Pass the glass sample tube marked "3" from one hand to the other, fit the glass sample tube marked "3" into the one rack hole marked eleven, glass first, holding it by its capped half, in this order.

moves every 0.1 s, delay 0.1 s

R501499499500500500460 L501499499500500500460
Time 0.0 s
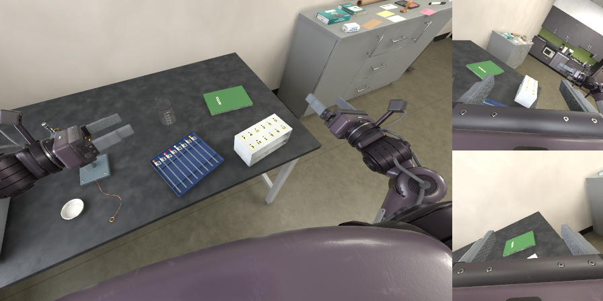C556 R573590358468507595590532528110e564621236 L444579324575507566562459433110e392597206

R502500499500499499460 L503502503499498501460
R503502498500497497460 L506507508497496502460
R505504497499494495500 L509513515494492503500
R507504497499491494460 L513519522492489504460
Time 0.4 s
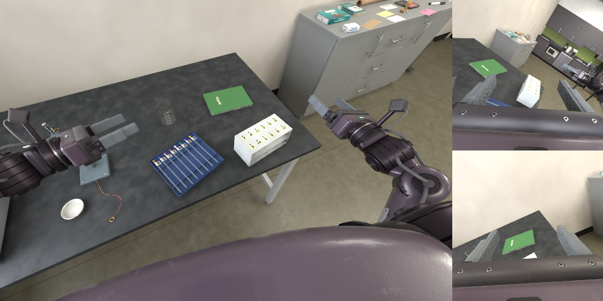C556 R573590357465509593590529531089e566621236 L446582327572511569566458438096e392597207

R507505498498490493460 L516521524491487505460
R505507499498490492461 L516522522490486505460
R504507499497491492500 L514523520490486505460
R503506500497491493500 L513522518491486505468
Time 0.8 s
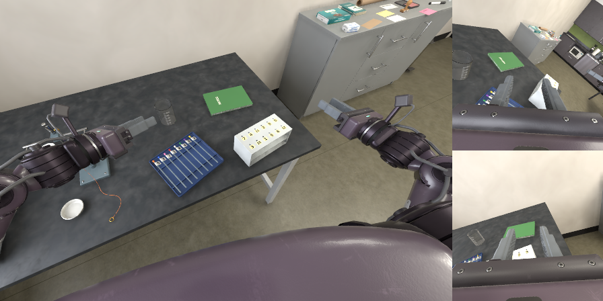C556 R575593357454516587588521543033e579619239 L452591338556526579579456458040e393600214

R502506501496490493500e537484505 L513522516491486505500
R502506501496490493500e542479501 L513522515491486506500
R502506501496491493500e540477502 L513521515491485506500
R500507501496491493500e537475504 L513521513491485505500
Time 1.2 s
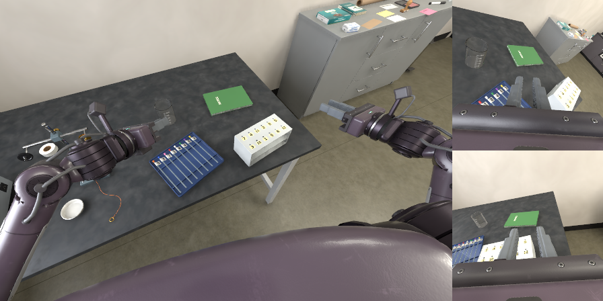C556 R576596358444526578583514555030e594612241 L458601345536541584589458482016e398605225

R499507502495491493500e535472507 L512521512491486505500
R499507502495491493500e530474511 L511522511491486505500
R499507502495491493500 L511521510491486505500
R498506503495491493500e522476518 L512521508491486505500
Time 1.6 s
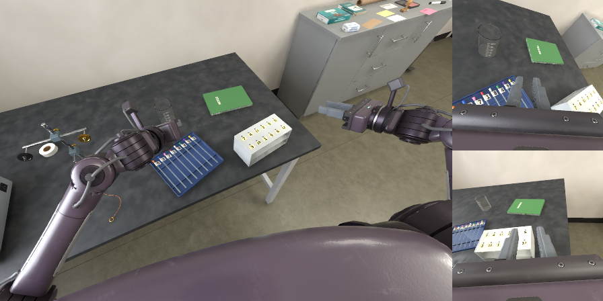C556 R576600359437538567575510565030e609601243 L463611351514555583593465508016e407611236

R497506504494491494500e524470517 L512521507492486505500
R497507503494491494500e523469518 L511521507492485506500
R497507503494491493500 L511521506492485506500
R497507504494492493500 L512520505492486505500
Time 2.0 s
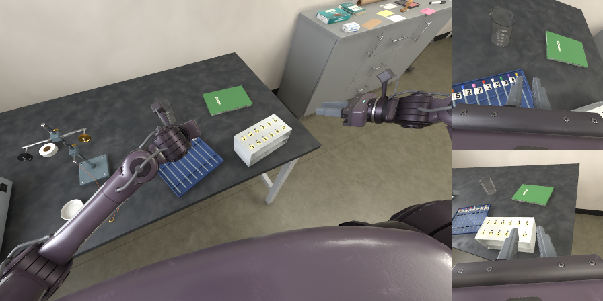C556 R575603361433550554567510574030e619589251 L469621355491565575591475532016e410607250

R497506504494492493500 L511520504492486505500
R496506504494492493500 L512519503492486505500
R495506505494492494500 L512519502492486505500
R495506505493492494500 L512519501492486506500
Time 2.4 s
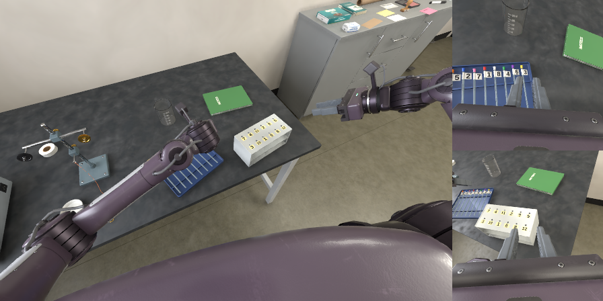C556 R574607363432562540558511581030e624577261 L474630357471572562583487554016e419603264

R496505504494493494500 L511517500493487505500
R498504503496494495500 L509513499494490504500
R499502500497497497500 L505508498496494502500
L501503498499497501500
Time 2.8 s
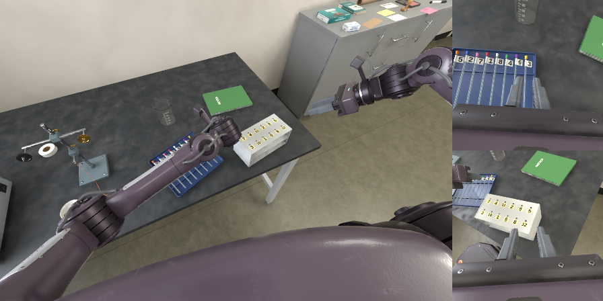C556 R572610366434570528550513585030e626560270 L478637357455575548573500568016e432602272

L499500498500499500500
hold
hold
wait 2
R499498496
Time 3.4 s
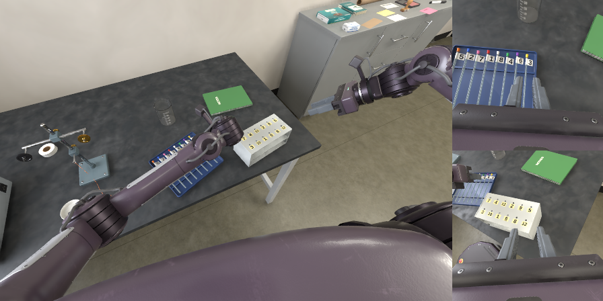C556 R572610366434570527550514585030e627558271 L479638358454575547572500569016e434601273

hold
hold
hold
L496508501
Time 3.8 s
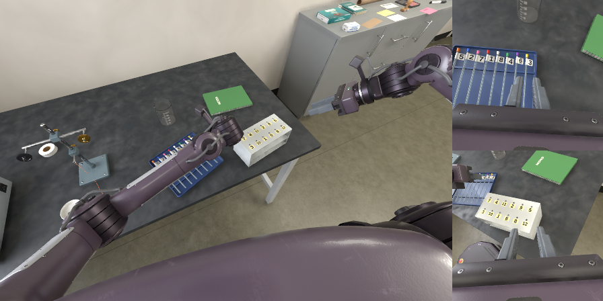C556 R572609366434570528551514585030e627559271 L479638358454575547572500569016e434601273

L493517503
L490525505
L489528506
L492523504
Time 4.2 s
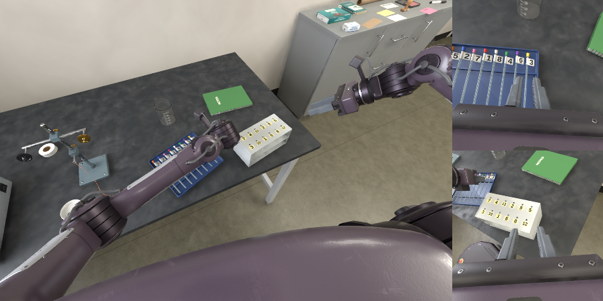C556 R572609366434570528550514585030e627559271 L476645359454575547572500569016e434602273

L495515502
L497510501
L498508501
L499504500
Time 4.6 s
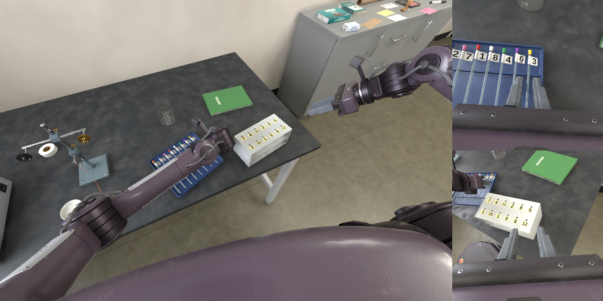C556 R572609366434570528550514585030e627559271 L474653361454575547572500569016e434602272

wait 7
L499499499500500500484
hold
hold
hold
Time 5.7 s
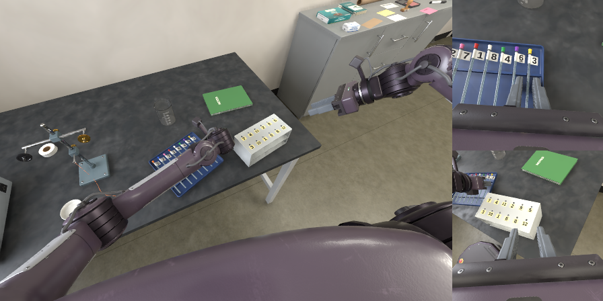C556 R572609366434570528550514585030e627559271 L474654361454575547572500569016e434602272

hold
hold
hold
hold
R498497496499499501500 L500494498
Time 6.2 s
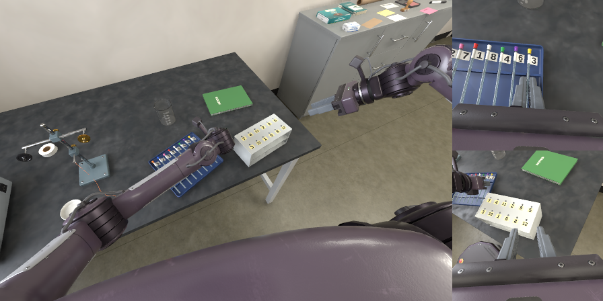C556 R572609366434570528550514585030e627559271 L474654361454575547572500569004e434602272

R497495494498499501500 L500485498
R496493490496499502500 L505476495503503500500
R493490486494497503500 L515470490506508499500
R491487483492496504500 L524468486508512499500
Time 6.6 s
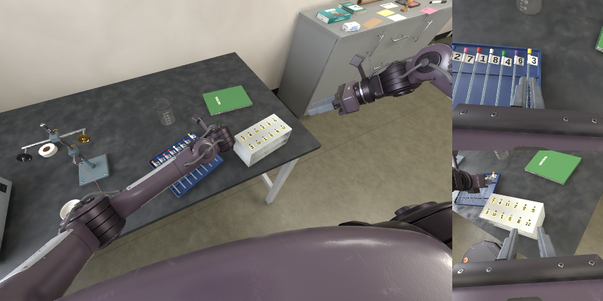C556 R571608364433570524549518585030e627558271 L475649361455575549573499568004e432602272

R489486481491496504500 L527471484509513499500
R489487481491496505500 L528473483510514499500
R489488481491496505500 L528474483510515499500
R488487481491496505500 L528474484510515499500
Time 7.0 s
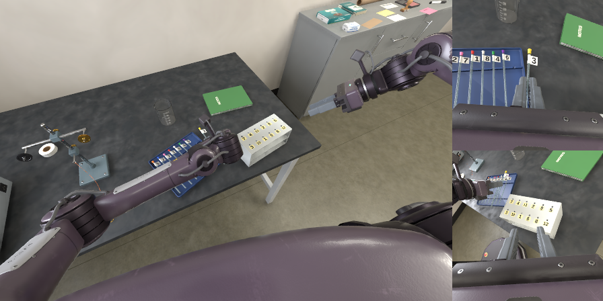C556 R567603357427568511542532585030e627550273 L487636354468567567585489551004e425598273

R488487481491496504500 L528474484511515499500
R488487481491496504500 L528474483510515499500
R487487481491497505500 L528474482510515498500
R486488480491497505500 L528474482510515498500
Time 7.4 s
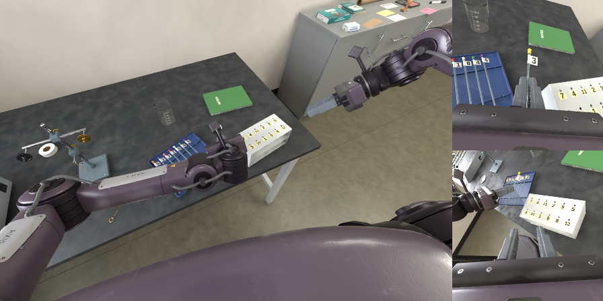C556 R562598350423563497535546582030e626543275 L499624347486555582594482528004e419589279

R487488480491496505500 L529474482510515499500
R487488481491496505500 L529474482510515499500
R486487481491496505500 L529474482510515499500
R485487480491496505500 L529474481510515499500
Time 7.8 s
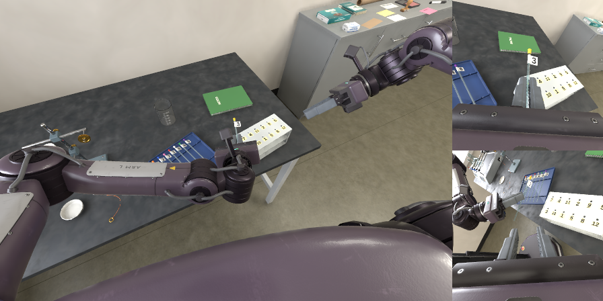C556 R556593343419556485527560576030e626540276 L512613340507542591597478502004e419572288

R485488480491496505500 L529473480510515499500
R485489481491496504500 L529473479510515499500
R486490482492496504500 L529473479510515498500e527453508
R488491485493497504500 L527474480510514499500e529456504
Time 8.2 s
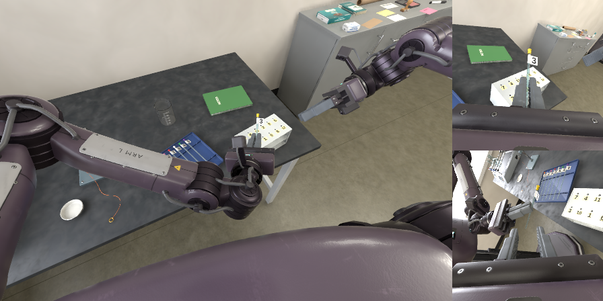C556 R550588335416547472518571568030e625538276 L525602332529527592595478477004e428550294

R491493489495498503500 L525475481509513499500e528458499
R495496493 L519482486506509499500e521469497
R498498496 L508492492503504500500e510488499
Le502499500
